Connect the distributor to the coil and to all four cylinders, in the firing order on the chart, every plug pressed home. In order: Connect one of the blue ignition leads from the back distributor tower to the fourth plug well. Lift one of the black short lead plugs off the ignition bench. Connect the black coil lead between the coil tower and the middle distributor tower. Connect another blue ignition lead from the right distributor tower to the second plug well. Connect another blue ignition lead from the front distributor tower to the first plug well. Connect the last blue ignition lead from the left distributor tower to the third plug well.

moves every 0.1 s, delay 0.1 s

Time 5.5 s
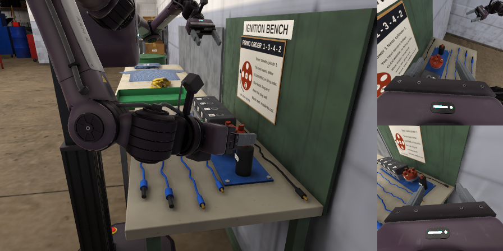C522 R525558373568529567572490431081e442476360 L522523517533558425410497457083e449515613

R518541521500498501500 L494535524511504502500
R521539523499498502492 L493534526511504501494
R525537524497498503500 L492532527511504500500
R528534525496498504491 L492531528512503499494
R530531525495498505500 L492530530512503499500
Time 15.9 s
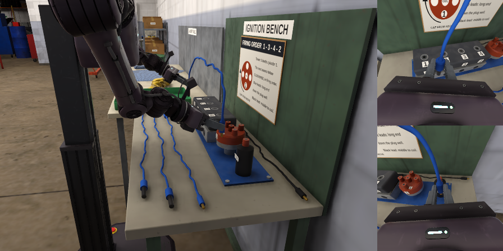C522 R527578435585543529533499406015e462496359 L504575567587548490488501401022e408488616

R509500538 L517501454
R509501540 L518501452
R508501541 L518500451
R509500541 L518500451e556547483
R509500541 L518500451e554546475
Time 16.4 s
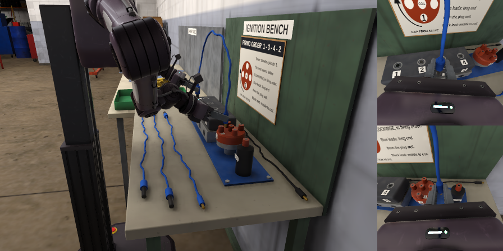C522 R532578454586543529532501405015e479515368 L513576544588547491489501401022e434512616

R511501539 L519501454e547541470
R514501536 L522501459e539532470
R520501530500500499500 L526501468e531519476
R524501524 L529501477e524507484
R524502518 L528501486
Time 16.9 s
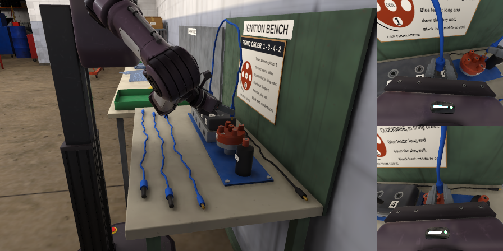C522 R543580475586542529532500405015e492528383 L527577520588547491489501401022e458532601

R522501512 L524502493
R515500506 L516501498
R507499503 L507499499
R502499501 L501499500
L499499500
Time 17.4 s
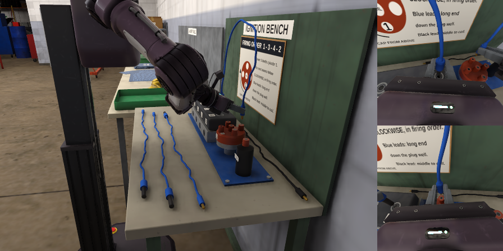C522 R552580480586542529532500405015e496528386 L538578517588547491489501401022e463531599

R498500500
hold
hold
hold
hold
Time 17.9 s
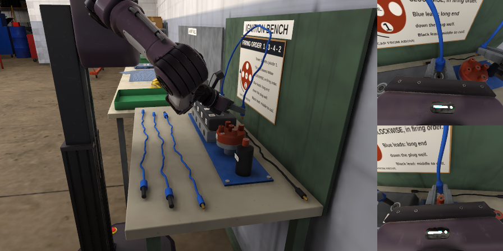C522 R552581480586542529532500405015e496528386 L538578517588547491489501401022e463531599

hold
hold
hold
hold
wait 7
R498504500 L497503499499500499500
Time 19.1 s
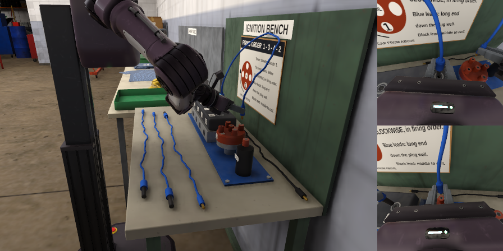C522 R552581480586542529532500405015e496528386 L538578517588547491489501401022e463531599

R497509501501500500500 L495505498498500499500
R498509501 L496506499
R499508500 L498506499
R499506500 L498505499
R499505500 L498504500
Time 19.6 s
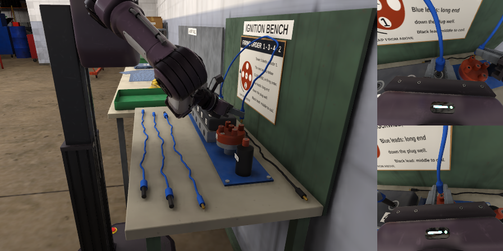C522 R552584480586542529532501405015e496529387 L537581516588546490489499401022e463532598

R498504500 L499505500
R498505500 L499507500
R499506500 L498511500
R499507500 L498515500
R499510500 L498518500
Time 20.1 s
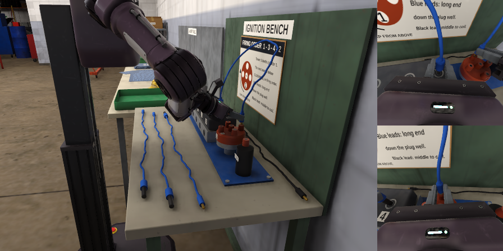C522 R552587480586542529532501405015e496531388 L537584516588546490489499401022e463534597

R499511500 L498520499
R499512500 L499521499500500501500
R499515501 L499524499e502505495
R499515501 L499520499
R499513500 L499515499
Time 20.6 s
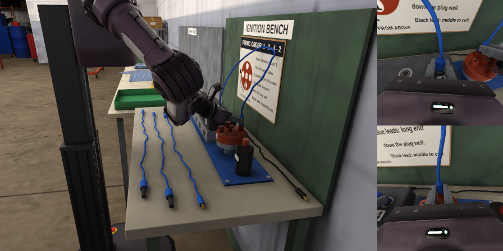C522 R552591480587539529531501405015e496533390 L537592516589544490490499401022e463537595

L499515499
L499514499
R499508500 L499509499
R499503500 L498504499
R499500500 L498501500
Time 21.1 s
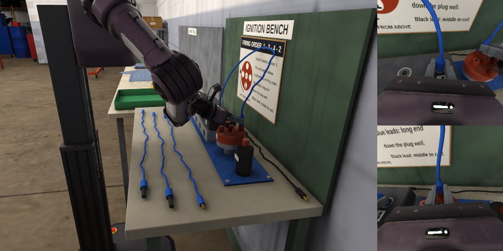C522 R552591480588538529531502405015e496533390 L537593516590543491490499400022e463537594

R498498500 L498499500
L498498499
hold
hold
hold
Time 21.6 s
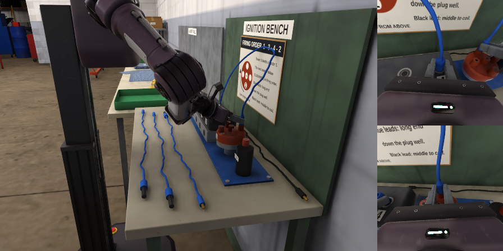C522 R552591480586542529532501405015e495532389 L537593516588546490489499401022e463536595

R498498500500500500511 L498498500500500500510
hold
hold
hold
hold
hold
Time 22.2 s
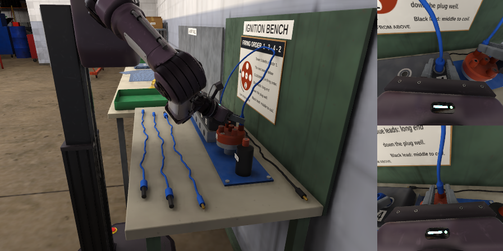C522 R552590480586542530532502405026e495532389 L537592516588546490489499401032e463536595

L498501500
R497499499 L497500500
R493498498 L493498500
R485496495499499500500 L486496502
R477494492498499500503 L480494502
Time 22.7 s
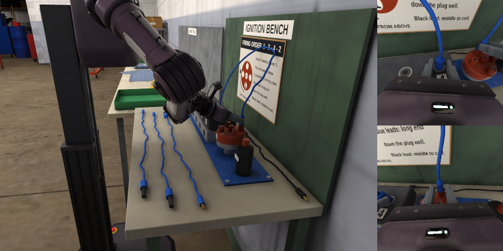C522 R550590479586542530532501405026e495532388 L535592516588546490489499401032e462536596

R468492489497498501500 L476492502
R463491486496496502509 L475491502
R466492482494494503500 L478492502
R474493480492492504505 L484493502
R484493479490491506500 L490496501
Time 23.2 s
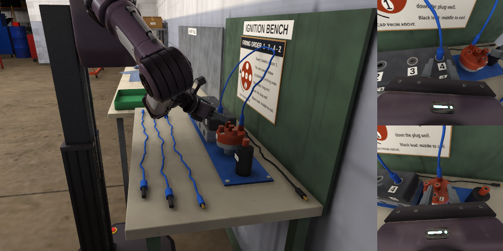C522 R533585472581548532540495408040e489528380 L523588518588546490489499401032e458537597

R493494478489489507506 L495498500e502500499
R498495477488488507500
R500496476488488507505 L499499500
R502497475487488508500
R504498474487488508505
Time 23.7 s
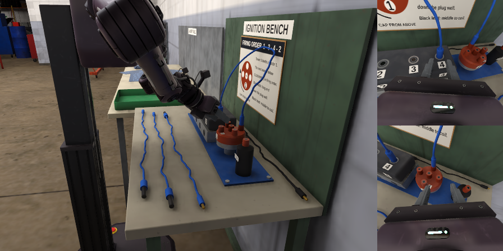C522 R531583459567565536559482422051e477506364 L522587518588546490489499401032e458537597

R508500473487488508500
R511503472487488508505
R515505471487488508500
R516506472487488508505
R516506472486488508500
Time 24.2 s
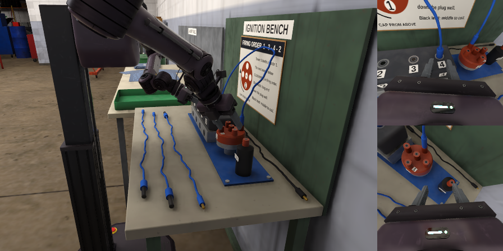C522 R537584443548582531578475443066e468496360 L522587518588546490489499401032e458537597

R516505472486489508506
R517506473487489507500
R518509474487488507505
R520512476487488508500e531502513
R523513479487488508505
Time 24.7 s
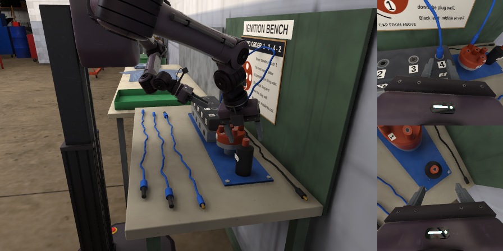C522 R547589428530594518592477469077e477498363 L522587518588546490489499401032e458537597

R524515480487488507500
R523517480487488507500
R524518480487488507500
R525520482487488507500
R527523485487489506500
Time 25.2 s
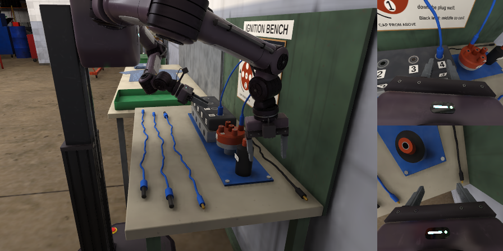C522 R561598416513599500599487496082e495500374 L522587518588546490489499401032e458537597

R527526487487489506500
R524526490489490506500
R520523494491492504500
R513515497494495502500
R506508498497497501500
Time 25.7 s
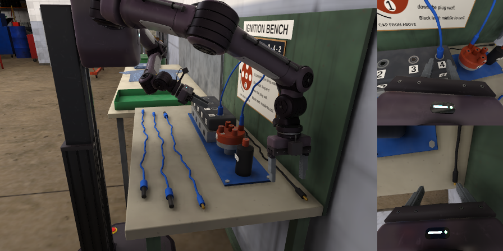C522 R575612411504598482599499516082e512506395 L522587518588546490489499401032e458537597

R502503499498499500500 L497499500
hold
hold
hold
hold
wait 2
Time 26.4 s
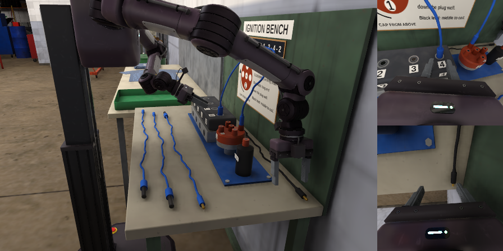C522 R576614410504598479599500517082e515508399 L522587518588546490489499401032e458537597

R498499501 L498500501
hold
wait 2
R501501500500500500503
R503504501
R505509502
